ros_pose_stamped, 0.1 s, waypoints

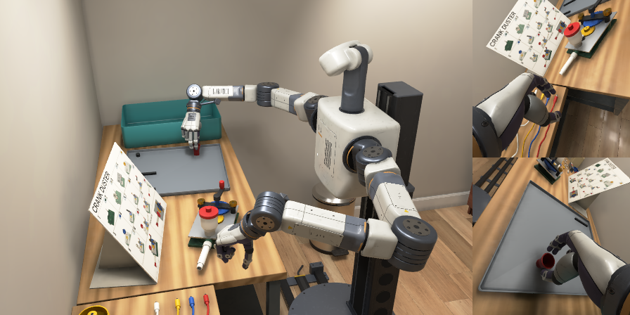R 507 -546 56, 0 0 -100, 34 94 0, 44, tips 15 17 125, 23 75 126, 6 76 125, -10 40 66, -22 39 59. L 507 364 141, 0 0 -100, -70 72 0, 40, tips 14 -19 125, 24 -74 126, 6 -75 125, -10 -40 66, -22 -39 60. Base. Camera 676 1303 926, -16 -88 -45, -98 20 -2
right_pose: {position: {x: 0.5071, y: -0.5458, z: 0.0562}, orientation: {x: 0.172, y: 0.985, z: -0.001, w: 0.000}}
right_gripper: {position: 0.0438}
right_thumb: {thumb_x: 0.0150, thumb_y: 0.0169, thumb_z: 0.1246}
right_index: {index_x: 0.0234, index_y: 0.0754, index_z: 0.1258}
right_middle: {middle_x: 0.0062, middle_y: 0.0760, middle_z: 0.1253}
right_ring: {ring_x: -0.0102, ring_y: 0.0402, ring_z: 0.0662}
right_little: {little_x: -0.0215, little_y: 0.0394, little_z: 0.0593}
left_pose: {position: {x: 0.5070, y: 0.3637, z: 0.1407}, orientation: {x: -0.377, y: 0.926, z: 0.002, w: 0.000}}
left_gripper: {position: 0.0399}
left_thumb: {thumb_x: 0.0144, thumb_y: -0.0194, thumb_z: 0.1247}
left_index: {index_x: 0.0237, index_y: -0.0741, index_z: 0.1257}
left_middle: {middle_x: 0.0062, middle_y: -0.0745, middle_z: 0.1252}
left_ring: {ring_x: -0.0103, ring_y: -0.0400, ring_z: 0.0657}
left_little: {little_x: -0.0218, little_y: -0.0388, little_z: 0.0598}
base: {forward: 0.0000, left: 0.0000, turn_left: 0.000}

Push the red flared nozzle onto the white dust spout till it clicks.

right_pose: {position: {x: 0.5072, y: -0.5458, z: 0.0440}, orientation: {x: 0.171, y: 0.985, z: -0.002, w: 0.004}}
right_gripper: {position: 0.0358}
right_thumb: {thumb_x: 0.0150, thumb_y: 0.0234, thumb_z: 0.1241}
right_index: {index_x: 0.0234, index_y: 0.0706, index_z: 0.1252}
right_middle: {middle_x: 0.0061, middle_y: 0.0722, middle_z: 0.1248}
right_ring: {ring_x: -0.0103, ring_y: 0.0404, ring_z: 0.0653}
right_little: {little_x: -0.0213, little_y: 0.0395, little_z: 0.0594}
left_pose: {position: {x: 0.5064, y: 0.3641, z: 0.1408}, orientation: {x: -0.377, y: 0.926, z: 0.003, w: -0.001}}
left_gripper: {position: 0.0406}
left_thumb: {thumb_x: 0.0146, thumb_y: -0.0194, thumb_z: 0.1248}
left_middle: {middle_x: 0.0062, middle_y: -0.0746, middle_z: 0.1252}
left_ring: {ring_x: -0.0104, ring_y: -0.0399, ring_z: 0.0657}
left_little: {little_x: -0.0215, little_y: -0.0388, little_z: 0.0598}
base: {forward: -0.0001, left: 0.0002, turn_left: 0.000}
